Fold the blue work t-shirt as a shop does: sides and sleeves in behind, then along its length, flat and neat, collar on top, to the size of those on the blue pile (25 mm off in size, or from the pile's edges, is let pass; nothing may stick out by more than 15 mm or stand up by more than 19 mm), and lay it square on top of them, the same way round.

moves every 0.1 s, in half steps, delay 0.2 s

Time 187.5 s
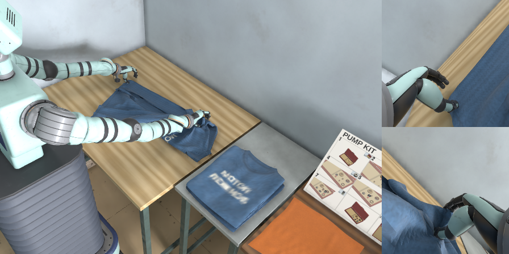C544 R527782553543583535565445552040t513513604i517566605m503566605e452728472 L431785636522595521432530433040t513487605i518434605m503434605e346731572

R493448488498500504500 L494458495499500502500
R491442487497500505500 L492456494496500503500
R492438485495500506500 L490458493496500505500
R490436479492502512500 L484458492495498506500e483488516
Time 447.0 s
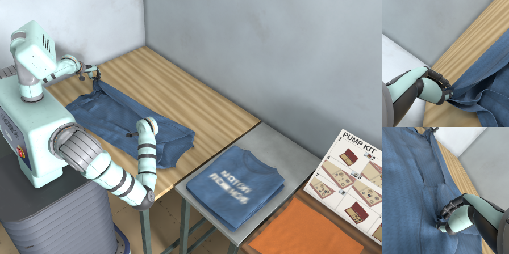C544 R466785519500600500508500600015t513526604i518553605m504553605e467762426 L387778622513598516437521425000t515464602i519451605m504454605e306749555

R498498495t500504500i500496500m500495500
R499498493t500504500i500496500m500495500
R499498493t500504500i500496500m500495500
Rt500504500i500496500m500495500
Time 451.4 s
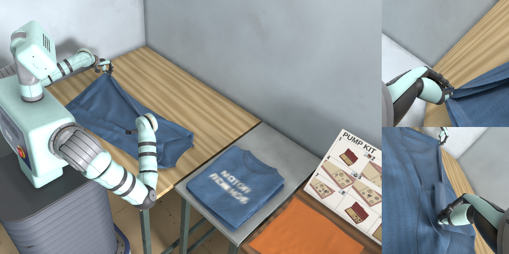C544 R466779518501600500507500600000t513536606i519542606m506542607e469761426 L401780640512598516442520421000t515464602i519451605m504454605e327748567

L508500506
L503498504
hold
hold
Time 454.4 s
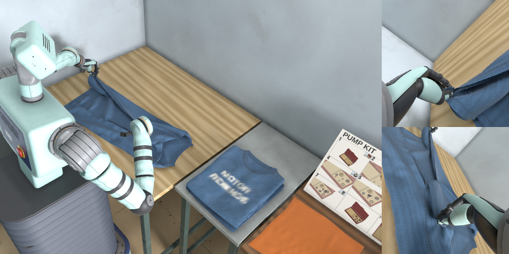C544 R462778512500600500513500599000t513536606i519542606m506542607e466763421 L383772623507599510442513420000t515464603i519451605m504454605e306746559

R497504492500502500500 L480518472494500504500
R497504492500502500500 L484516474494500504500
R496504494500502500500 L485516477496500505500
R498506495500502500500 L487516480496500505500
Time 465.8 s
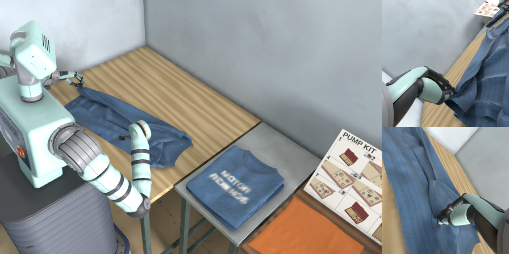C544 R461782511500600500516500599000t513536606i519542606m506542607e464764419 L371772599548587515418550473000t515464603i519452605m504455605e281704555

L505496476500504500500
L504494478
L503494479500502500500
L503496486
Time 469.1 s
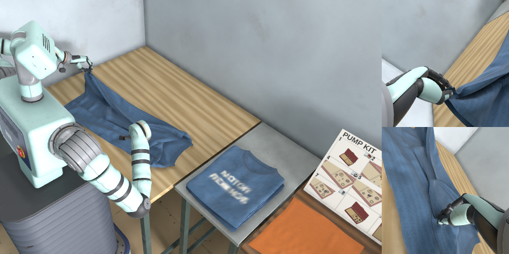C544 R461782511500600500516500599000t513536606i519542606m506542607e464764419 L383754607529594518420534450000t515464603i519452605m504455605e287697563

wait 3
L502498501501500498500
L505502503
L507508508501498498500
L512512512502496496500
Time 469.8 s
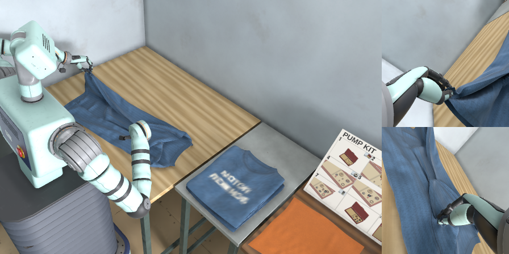C544 R461782511500600500516500599000t513536606i519542606m506542607e464764419 L384755608530594519421535450000t515464603i519452605m504455605e287698563

L516516517503496495500
L521520521504496495500
L523524527505494494500
L526528528505494494500
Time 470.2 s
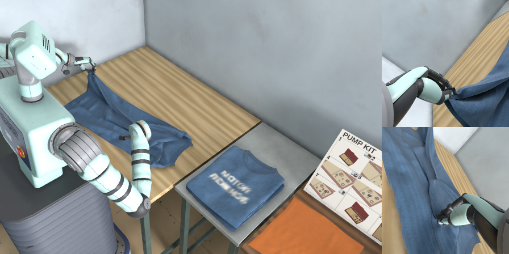C544 R461782511500600500516500599000t513536606i519542606m506542607e464764419 L387760613532592521423538449000t515464603i519452605m504455605e290708565

L528532529506496492500
L529534532507496490500
L528536534507498490500
L526534533507500490500
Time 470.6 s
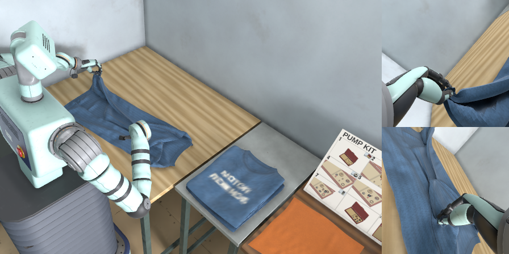C544 R461782511500600500516500599000t513536606i519542606m506542607e464764419 L394767620536589526427545448000t515464603i519452605m504455605e296723566

L525534530507500490500
L523532529506500492500
L522530524506500492500
L517528520506502492500
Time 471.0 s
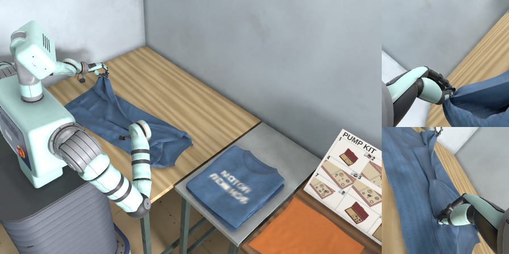C544 R461782511500600500516500599000t513536606i519542606m506542607e464764419 L400776628543585530431552450000t515464603i519452605m504455605e304733567

L514522516505504494500
L510518512
L505512507503502499500
L505506503
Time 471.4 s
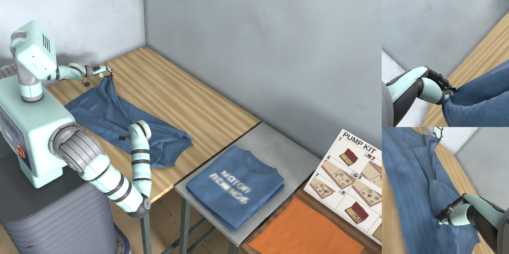C544 R461782511500600500516500599000t513536606i519542606m506542607e464764419 L403782632547583531432556453000t515464603i519452605m504455605e310737568

L503500499501500498500
hold
hold
hold
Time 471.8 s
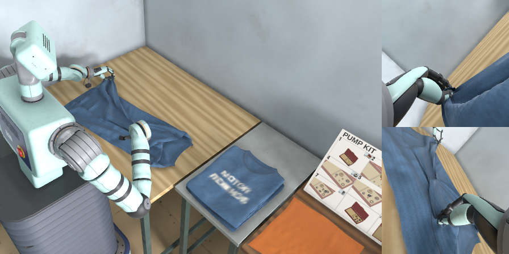C544 R461782511500600500516500599000t513536606i519542606m506542607e464764419 L404783633548582532432557454000t515464603i519452605m504455605e311738568

L498496499
L498496504
L499496506
L498496513502498501500
L495498520502496501500
L496498522500496500500
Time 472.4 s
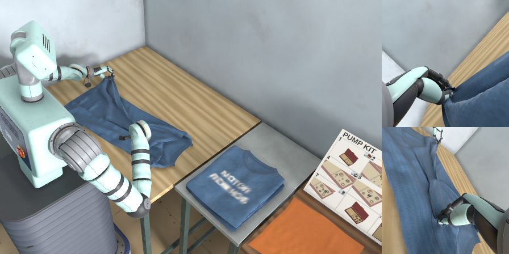C544 R461782511500600500516500599000t513536606i519542606m506542607e464764419 L404783634548582532432558454000t515464603i519452605m504455605e312737569

L497496521500496500500
L497496514
L497496510502498501500
hold
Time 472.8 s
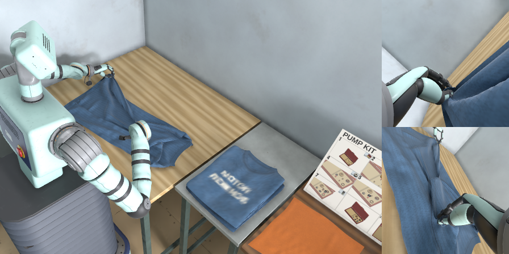C544 R461782511500600500516500599000t513536606i519542606m506542607e464764419 L403784640547582533433557452000t515464603i519452605m504455605e314736571

hold
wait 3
L499494497
L498492495500502500500
L498486490501504498500
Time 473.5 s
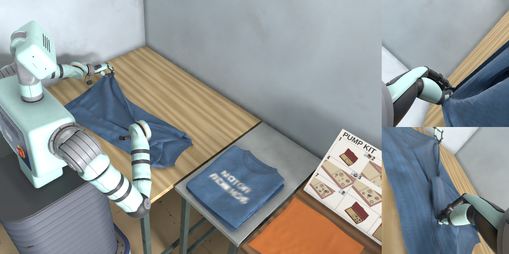C544 R461782511500600500516500599000t513536606i519542606m506542607e464764419 L403784641546582534433557452000t515464603i519452605m504455605e314736571

L497482487501506498500
L495480484501508498500
L494478481501510498500
L493476479498512499500
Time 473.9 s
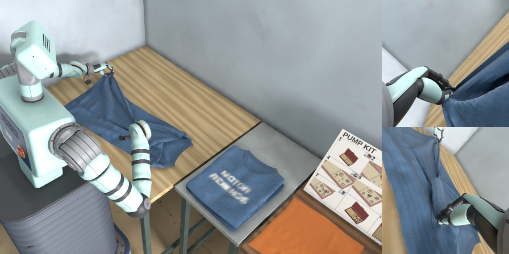C544 R461782511500600500516500599000t513536606i519542606m506542607e464764419 L402781639548581533432558455000t515464603i519452605m504455605e312733572

L490476475498514499500
L487476471501514498500
L486478471500514500500
L483480471500514500500
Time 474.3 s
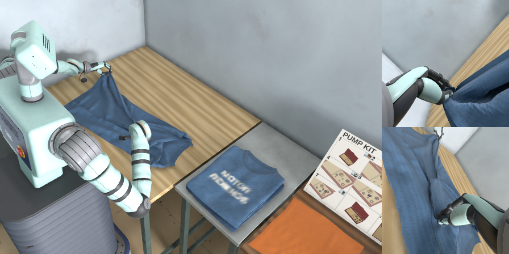C544 R461782511500600500516500599000t513536606i519542606m506542607e464764419 L400777634552581528429559461000t515464603i519452605m504455605e307725573

L481484471500514500500
L481490471500514500500
L481494471500512500500
L482496473500508500500
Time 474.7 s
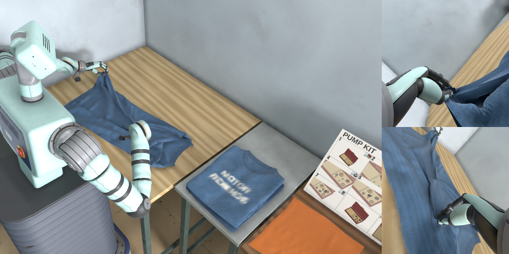C544 R461782511500600500516500599000t513536606i519542606m506542607e464764419 L397774629554581523426559468000t515464603i519452605m504455605e304719573

L481498475500506500500
L485500477500506500500
L486500482500506500500
L491498487
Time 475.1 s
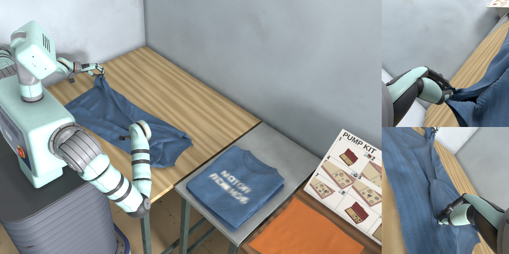C544 R461782511500600500516500599000t513536606i519542606m506542607e464764419 L392774622555581519424559473000t515464603i519452605m504455605e300715571

L494498490
hold
hold
hold
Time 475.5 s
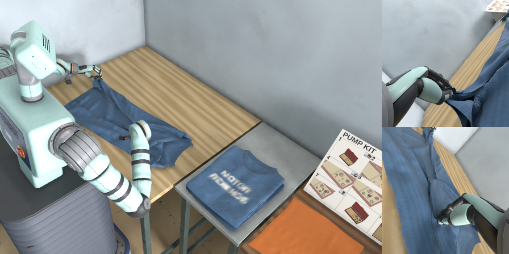C544 R461782511500600500516500599000t513536606i519542606m506542607e464764419 L391774620556581518423559475000t515464603i519452605m504455605e298715571

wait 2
L497498496
L494498495
L493498492500498500500
L493498492500496500500
L491500491500496500500
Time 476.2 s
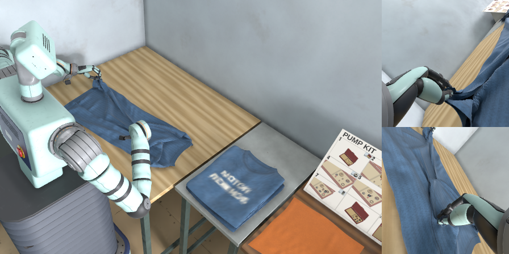C544 R461782511500600500516500599000t513536606i519542606m506542607e464764419 L389775620556581518423559474000t515464603i519452605m504455605e297715570

L490502488500496500500
L488502488500494500500
L486502487500494500500
L485504486501494498500
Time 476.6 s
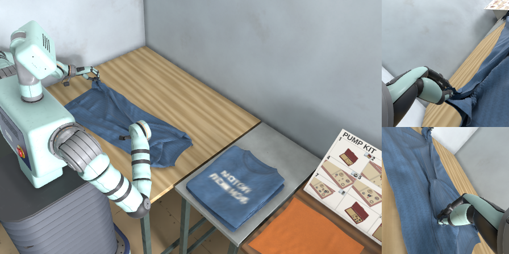C544 R461782511500600500516500599000t513536606i519542606m506542607e464764419 L388775618555581520424559472000t515464603i519452605m504455605e296716568

L483504485501494498500t500491496i498509497m500502498
L483504485500494500500t499501500i498502499m500497500
L484506483500492500500t498510502i499495501m500491501
L482506482500492500500t498509502i499497501m500494501
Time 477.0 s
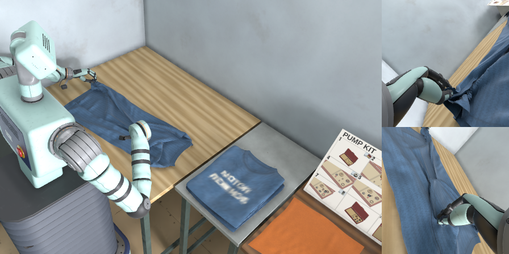C544 R461782511500600500516500599000t513536606i519542606m506542607e464764419 L384777616555581523426559468000t515464603i519452605m503455604e292719564

L482504482502492501500t498514502i500491501m500490501
L484502483500492500500t499505501i500498500m500498500
L484502483500492500500t500507500i500494500m500494500
L482502482500492500500t501500500i500499500m500499500
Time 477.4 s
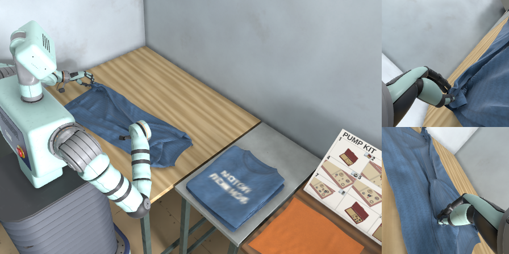C544 R461782511500600500516500599000t513536606i519542606m506542607e464764419 L380779612552581526428559463019t512477605i518445606m503445605e286725556

L484502483500492500500t500506500i500494500m500494500
L486502484501494498500t500501500i500499500m500499500
L487500485501494498500t500506500i500494500m500494500
L487500485502494501500t500501500i500499500m500499500
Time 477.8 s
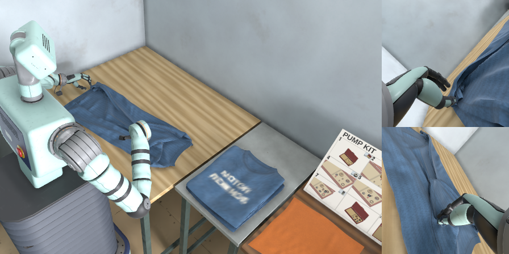C544 R461782511500600500516500599000t513536606i519542606m506542607e464764419 L376780609551581529430559459026t512480605i518441606m503441605e283729549

L488498488502494501500t500506500i500494500m500494500
L489498490500496500500t500505500i500495500
L492498489500498500500
L495498491500498500500
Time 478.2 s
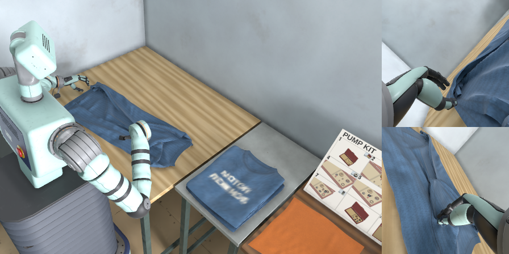C544 R461782511500600500516500599000t513536606i519542606m506542607e464764419 L373780607550581532432559456035t512484605i518436606m503436605e281732543

L496498494500498500500
L497498496500498500500
L499496497
hold
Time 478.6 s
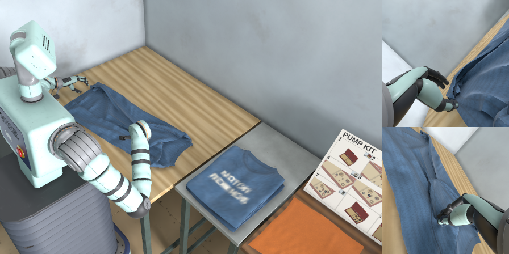C544 R461782511500600500516500599000t513536606i519542606m506542607e464764419 L372781606549581532433559455039t512487605i518434606m503435605e280733541

hold
L502496496
L506492496499498502500
L513488495498496504500
L518484495497496505500
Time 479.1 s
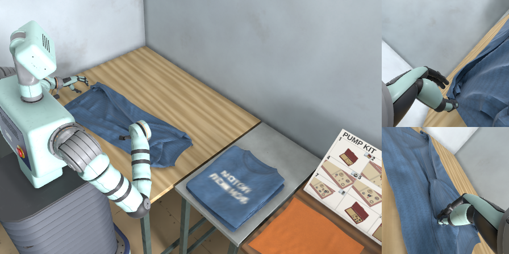C544 R461782511500600500516500599000t513536606i519542606m506542607e464764419 L373781606549581532433558455039t512487605i518434606m503435605e280733541

L522480495495496506500
L527478495494494508500
L532478494493494510500
L535480493492492512500
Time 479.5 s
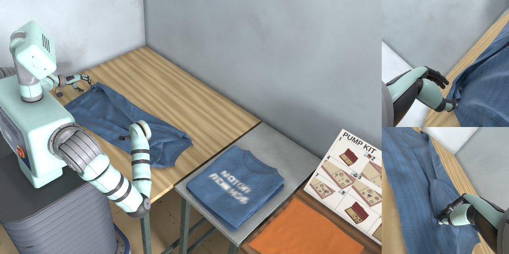C544 R461782511500600500516500599000t513536606i519542606m506542607e464764419 L378777605543585531431553450039t512487605i518434606m503435605e283738540

L538484494492492512500e538540510
L540488495491492513500
L540494495489490513500
L542498496489490513500
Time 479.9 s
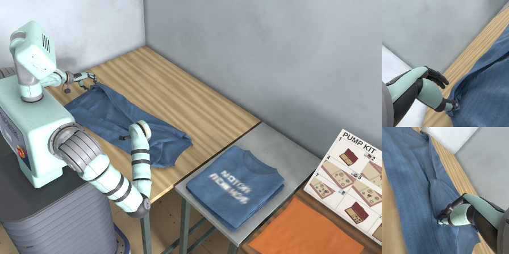C544 R461782511500600500516500599000t513536606i519542606m506542607e464764419 L385775604534590528430544443039t512487605i518434606m503435605e289744542

L542500496489490513500
L539502497489492513500
L532504498490492511500
L523508498491492509500
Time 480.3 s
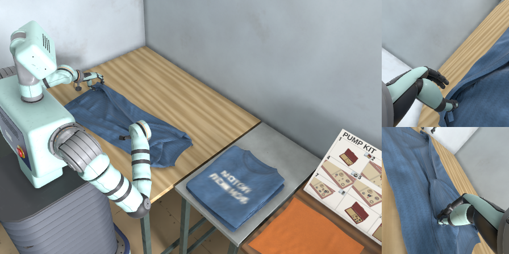C544 R462782511500600500516500599000t513536606i519542606m506542607e464764419 L395776604522595521431531434039t512487605i518434606m503435605e302752549

L514514498495496506500
L510522498
L504524500
L501522498
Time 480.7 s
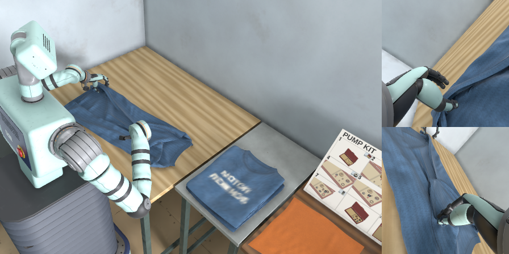C544 R462782511500600500516500599000t513536606i519542606m506542607e464764419 L398779604517597518433524430039t512487605i518434606m503435605e308754551

L501518498
L501510498
hold
hold
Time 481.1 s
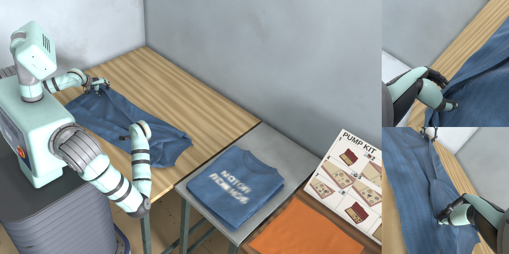C544 R461782511500600500516500599000t513536606i519542606m506542607e464764419 L399784604517597518432524430039t512487605i518434606m503435605e309756550

hold
L497498496t500498500i500503500m500502500
L495498496t500495500i500504500m500503500
Li500502499m500501499
L498496495t501490498i500505499m500503499
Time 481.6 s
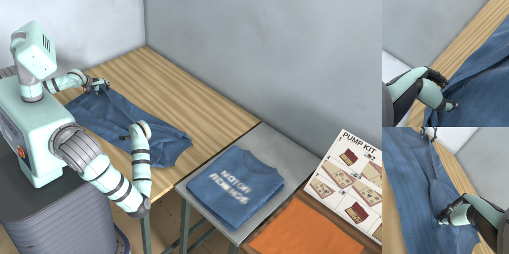C544 R462782511500600500516500599000t513536606i519542606m506542607e464764419 L399785604517597518432524430036t512485605i518436606m503436605e309756549

L496496494t500496500i500505500m500505500
Lt500496499i500503500m500502500
L497496496t500501500
L495498496t500497500i500505500m500505500
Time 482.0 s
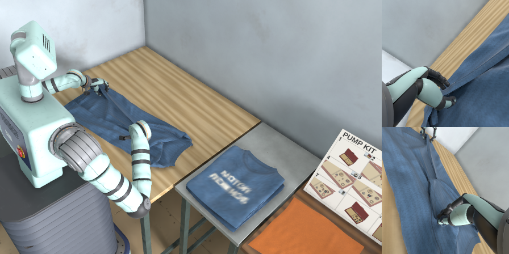C544 R462782511500600500516500599000t513536606i519542606m506542607e464764419 L398785603517597518432524430025t513478604i518441605m503440605e308756549

L496498494i500504500m500504500
L498496495i500504500m500506500
L497496496t500497500i500505500m500505500
L495498496t500497500
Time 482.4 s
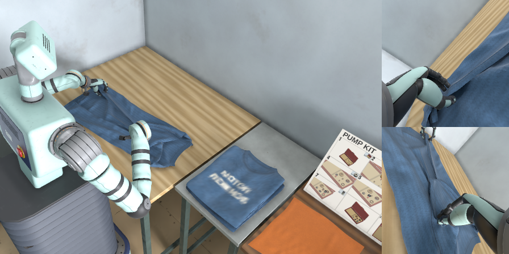C544 R461782511500600500516500599000t513536606i519542606m506542607e464764419 L398785602517597518432524430019t513476604i518445605m503444605e307756548

Lt500497500i500505500m500504500
L498496495t500497500i500505500m500505500
L496496494t500497500i500505500
L495498496t500496500i500505500m500505500
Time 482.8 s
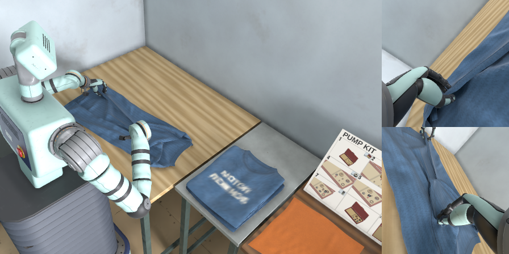C544 R462782511500600500516500599000t513536606i519542606m506542607e464764419 L397785602517597518432524430011t513473604i518450605m503449605e307756548

Li500506500m500505500
Lt500496500i500506499m500505500
Lt500496500i500506499m500505500
Lt499496500i500506498m500505500
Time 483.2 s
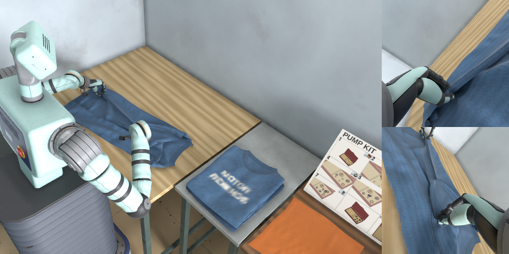C544 R461782511500600500516500599000t513536606i519542606m506542607e464764419 L396785602517597518432524430002t513470604i518456606m503455605e306756547

Lt499494500m500506500
Lt500493499m500506499
Lt501491497i499505498m500503498
Lt502482493i498511495m501506496
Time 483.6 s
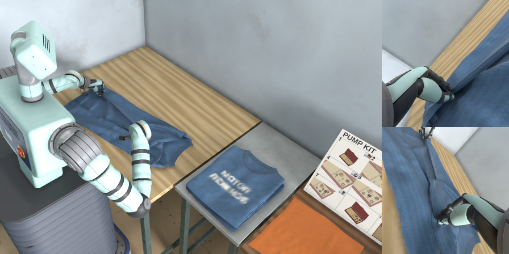C544 R462782511500600500516500599000t513536606i519542606m506542607e464764419 L397785602517597518432524430000t512469606i519458605m503459606e306756547

Lt503475489i497516493m501508495
hold
hold
L497496496
L496494494504498497500i497515493
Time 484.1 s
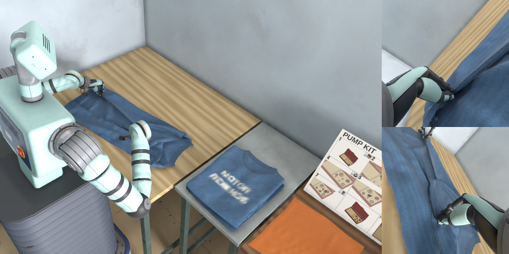C544 R462782511500600500516500599000t513536606i519542606m506542607e464764419 L397785602517597518432524430000t512469605i519459605m502461605e306756547

L495492491504498495500
L495492488505498494500
L491494487508496493500
L489494486511496492500
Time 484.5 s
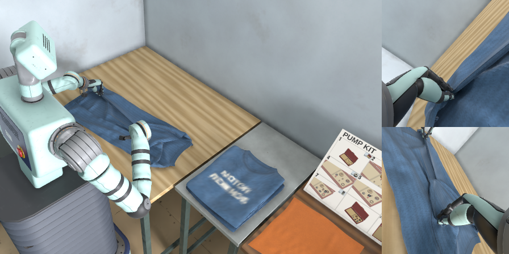C544 R462782511500600500516500599000t513536606i519542606m506542607e464764419 L396784600520596521434528430000t512469605i518459605m502461605e305757544

L489496486512496490500
L490498484509494491500
L490498484508496493500
L491498487510496494500
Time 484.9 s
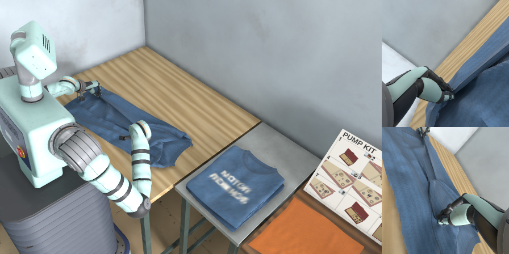C544 R461782511500600500516500599000t513536606i519542606m506542607e464764419 L394784598525593528438537431000t512469605i518459605m502461605e303759538

L494500490507498495500
L497500492
L498500495501498498500
hold
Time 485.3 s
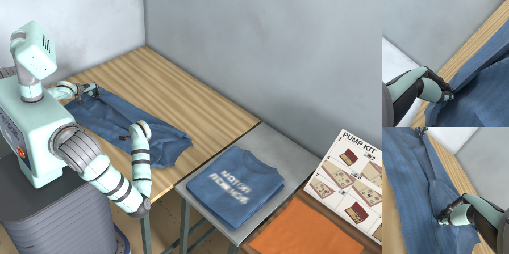C544 R462782511500600500516500599000t513536606i519542606m506542607e464764419 L393784596528590533441543431000t512469605i518459605m502461605e302761531

hold
hold
L498496499
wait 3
R498498499503500499500 L501498498
R500500500506500501500 L502498501
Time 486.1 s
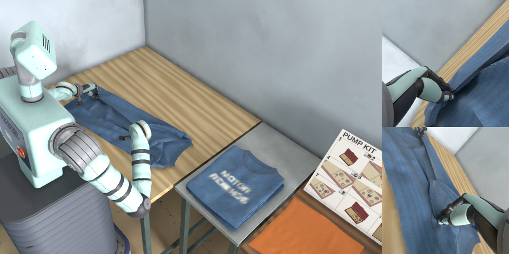C544 R462782511500600500516500599000t513536606i519542606m506542607e464764419 L392784596528590533442544431000t512469605i518459605m502461605e302762529

R501502498509500500500 L501500503
R503504499513500497500 L501502503502502501500
R502504501513500497500 L502504501
R500504500513500497500 L503504504
